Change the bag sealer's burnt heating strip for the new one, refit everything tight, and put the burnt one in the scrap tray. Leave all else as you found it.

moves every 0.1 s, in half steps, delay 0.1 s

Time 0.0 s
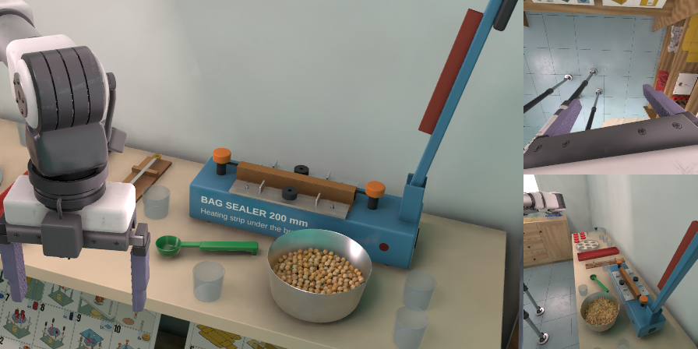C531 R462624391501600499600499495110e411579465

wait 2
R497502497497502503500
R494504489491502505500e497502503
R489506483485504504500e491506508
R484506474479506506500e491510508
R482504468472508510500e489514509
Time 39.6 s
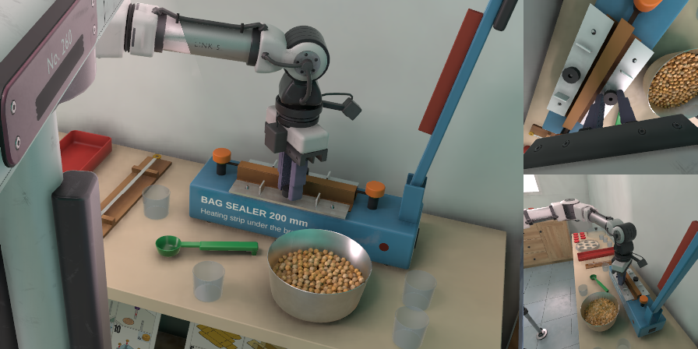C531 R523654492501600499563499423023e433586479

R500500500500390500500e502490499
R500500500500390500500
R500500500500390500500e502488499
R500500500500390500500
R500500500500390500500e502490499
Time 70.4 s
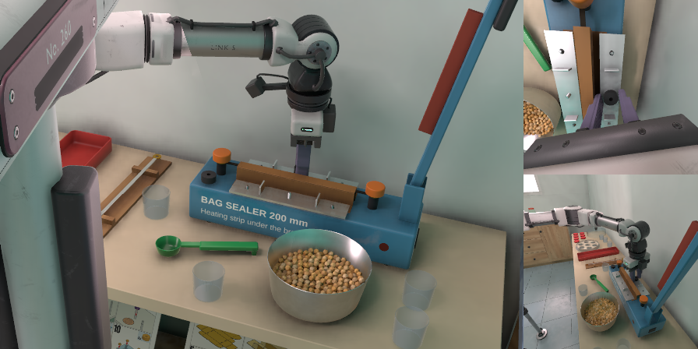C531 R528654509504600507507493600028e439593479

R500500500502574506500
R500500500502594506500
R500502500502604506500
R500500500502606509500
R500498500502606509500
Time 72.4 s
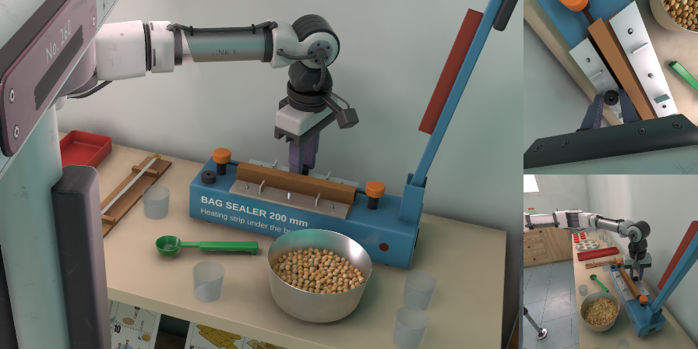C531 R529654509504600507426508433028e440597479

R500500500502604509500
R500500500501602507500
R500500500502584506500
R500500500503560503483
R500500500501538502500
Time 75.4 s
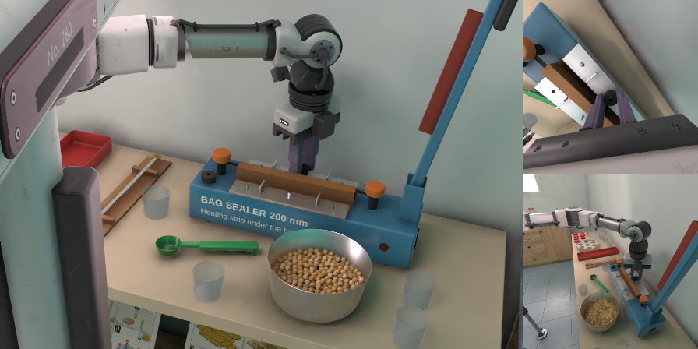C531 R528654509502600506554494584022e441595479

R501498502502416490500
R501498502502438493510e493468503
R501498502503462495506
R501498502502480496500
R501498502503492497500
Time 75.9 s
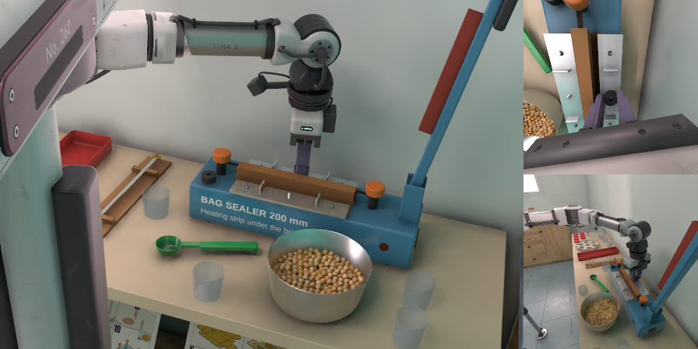C531 R529654509503600505505494600028e440593479

R500500500
hold
hold
hold
hold
R500500500501522502500
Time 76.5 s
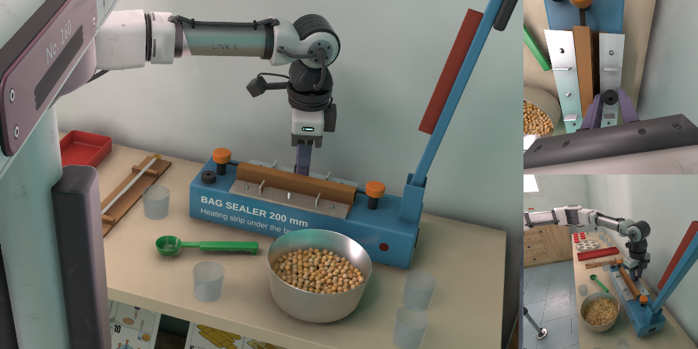C531 R529654509504600507504493600028e440592479

R500500500500548503500
R500500500501574504500
R500500500502594506500
R500500500503604507500
R500500500503606507500
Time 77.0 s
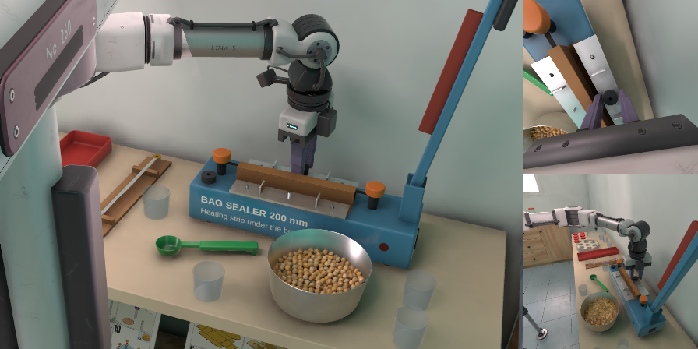C531 R529654509504600507562492578028e439594479

R500500500502606509500
R500500500502606509500
R500500500503606507500
R500500500503606507500
R500500500503604507500
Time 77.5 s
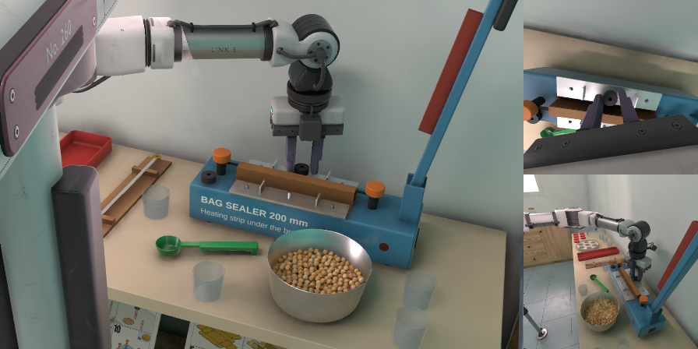C531 R529654509504600507599497489028e439595479

R500500500502604509500
R500500500502606509500
R500500500503606507500
R500500500503606507500
R500500500502606509500
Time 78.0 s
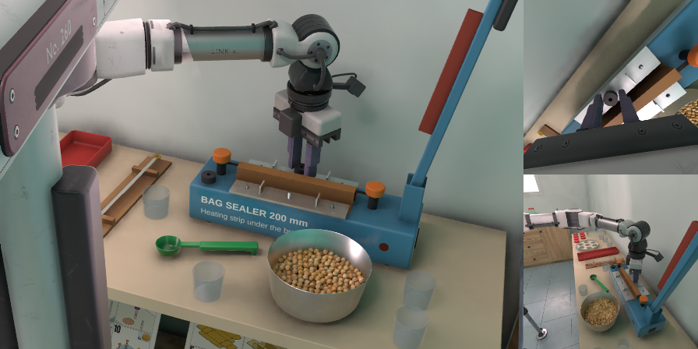C531 R529654509504600507545505411028e439596479

R500500500502604509500
R500500500503604507500
R500500500502606506500
R500500500501606507500
R500500500503606507500
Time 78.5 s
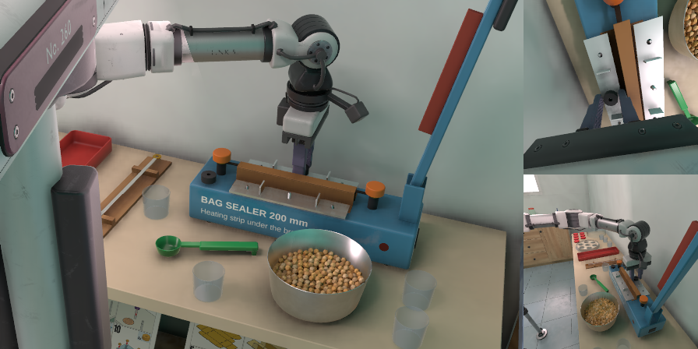C531 R528654509504600506450508414028e440597479

R500500500503606507500
R500500500503606507500
R500500500503602507500
R500500500502582506500
R500500500501560504472
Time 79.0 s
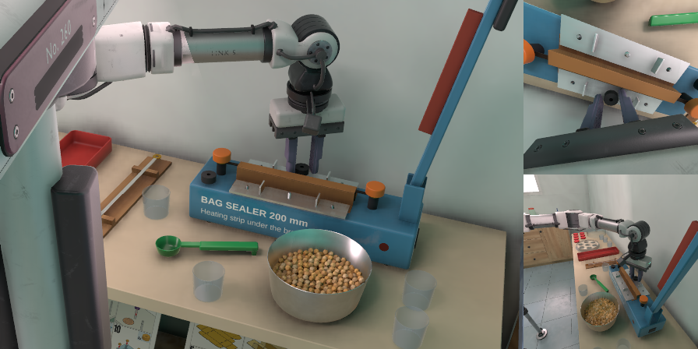C531 R528654509504600507400504493028e439598479

R500500500500538503500
hold
R500500500499480498500
R500500500499446496500
R500500500498416494500
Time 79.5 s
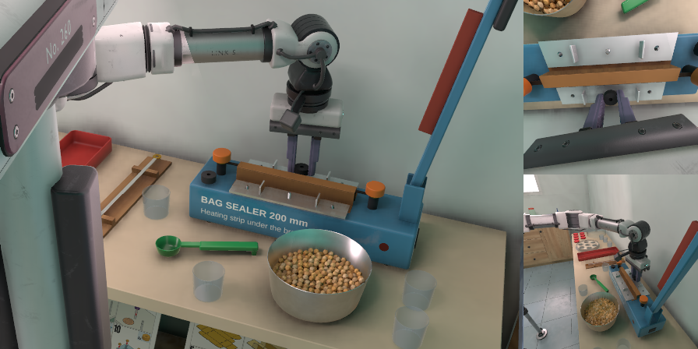C531 R528654509504600507400503504022e440598479

R502500499498398491500
R503500500497392490500
R503500500498390488500
R501500502500390487500
R501500502500390487500
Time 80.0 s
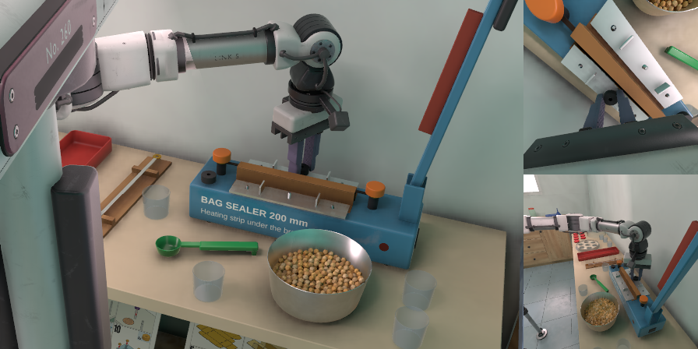C531 R528654509502600506441506420022e441603478

R501500502501390489500e489416509
R501500502500390490500
R501500502500388490500
R501500502501390492500
R500500500498390491500
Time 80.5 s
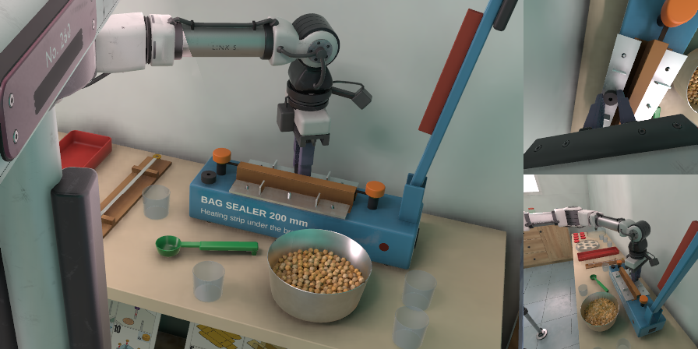C531 R528654509504600507540505408022e440595479

R501500502498392491500
R501500502498408494500
R501500502498428494500
R501496502499460496500
R501492502502486499500
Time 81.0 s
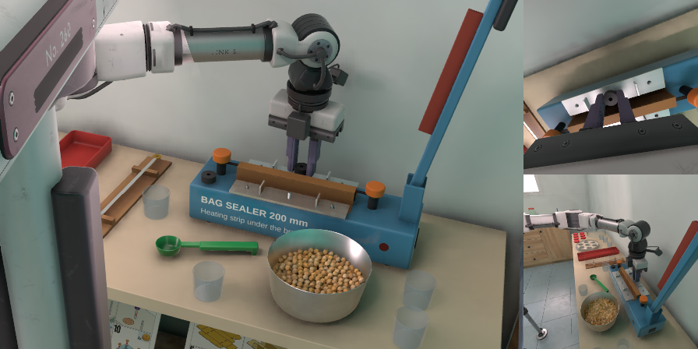C531 R528654509504600506595498468022e439598479

hold
hold
hold
R500494500
R500490500
R500486500
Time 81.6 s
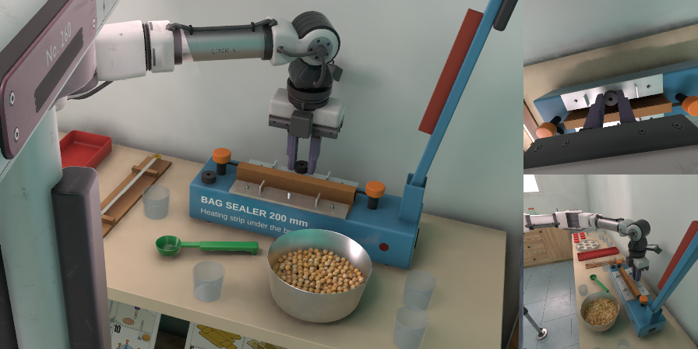C531 R528652509504600507595498470022e439597479

R500484500
R497478503
R488476504
R472482507
R455494511
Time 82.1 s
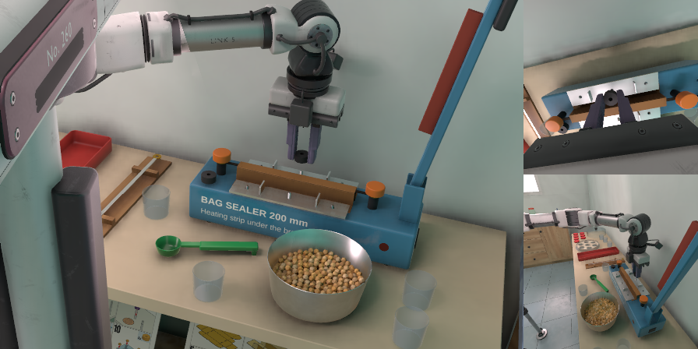C531 R527647510504600507595499470022e437595479

R433504519
R413510527497500500500
R406510527
R409510525
R428516520
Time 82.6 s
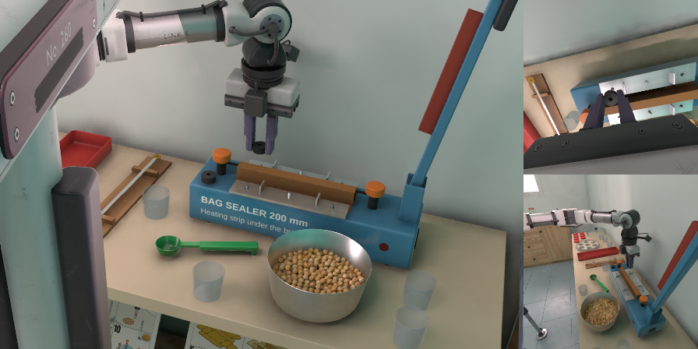C531 R506648516504600507595498470022e417599479

R449522513
R471528508
R485530504
R496526501
R498520501
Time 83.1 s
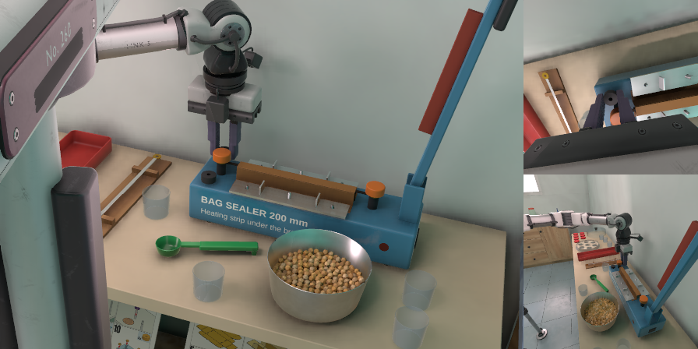C531 R496655519504600507595498470022e411603477

R500512500e499416506
R500504500
hold
hold
R500504500500500500510
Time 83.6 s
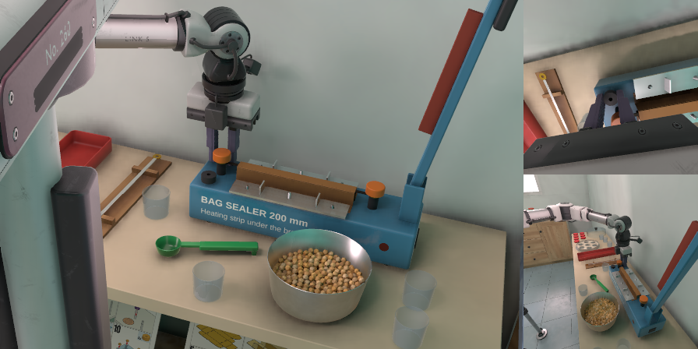C531 R496657519504600507595498470022e411592478

hold
hold
hold
hold
hold
hold
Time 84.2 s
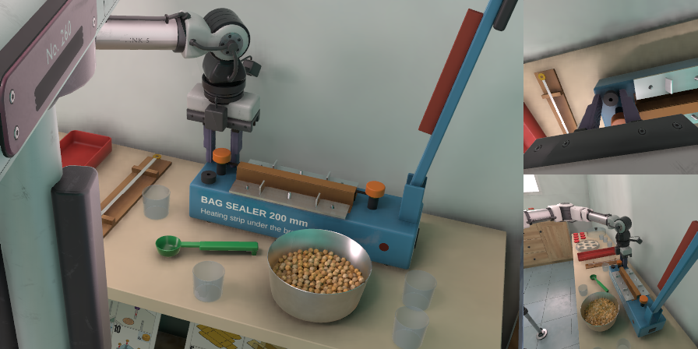C531 R496657519504600507595498470032e411592478

hold
hold
R500486500
R500470497
R507454489
R516446479498500501540
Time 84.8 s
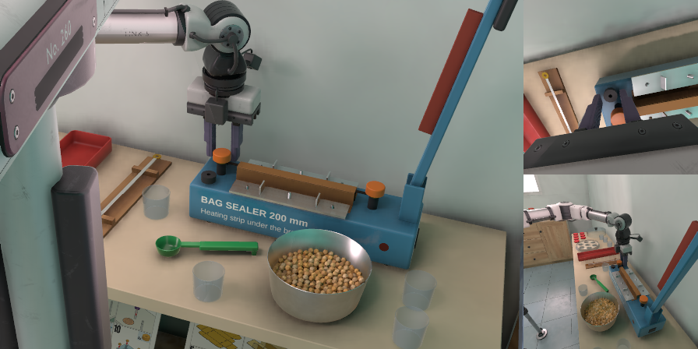C531 R496651518504600507595498470032e411590478

R535456464496500501540e523474502
R555470447496500501540e537476504
R574480432496500501540
R585482423494500502540
R577486427494500502540
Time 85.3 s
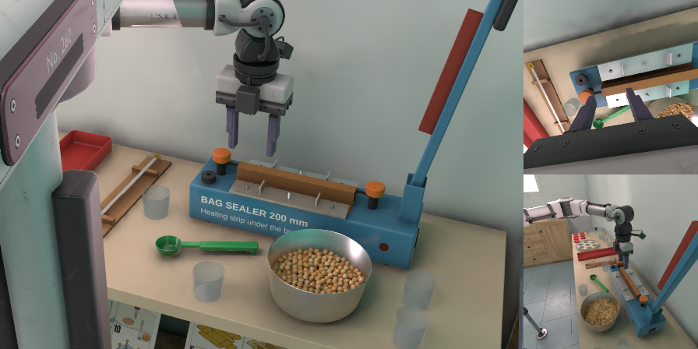C531 R512643502502600503595498470068e422585479

R565494440496500501539e555496501
R546512458e538500500
R528530474497500500500
R513536487
R505530496
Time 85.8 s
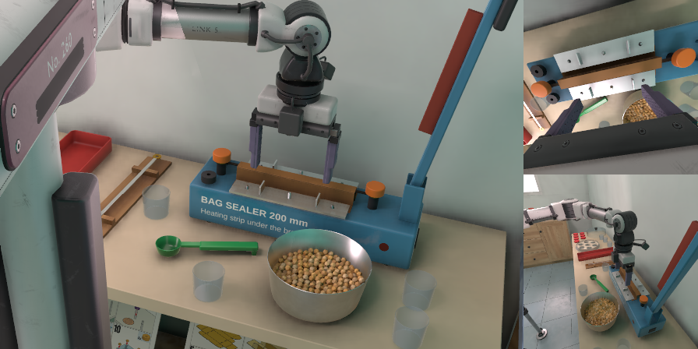C531 R523647492502600500595498470107e432587479

R500516500
hold
hold
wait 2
R500514500501502502500
R498526501
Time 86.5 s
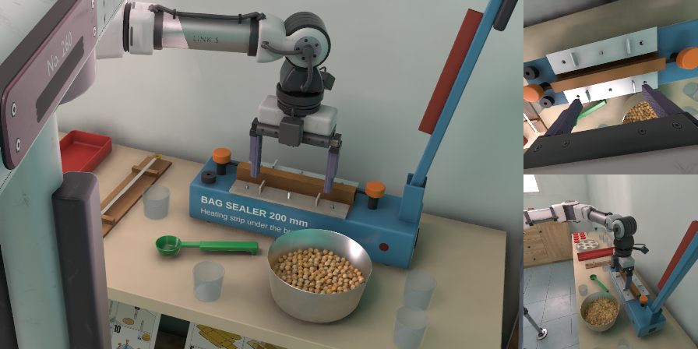C531 R523649492502600500595498470107e432589479

R497530500
R497526500
R500516500
hold
hold
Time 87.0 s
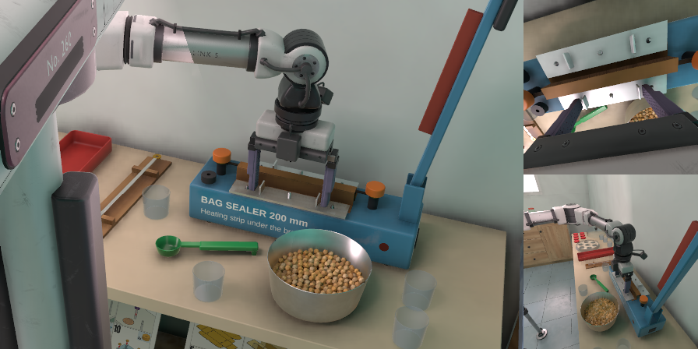C531 R523655492501600500595499469107e432592479

R500500500500500500460
R500500500500500500460
R500500500500500500460
hold
R500500500500500500460
R500500500500500500490
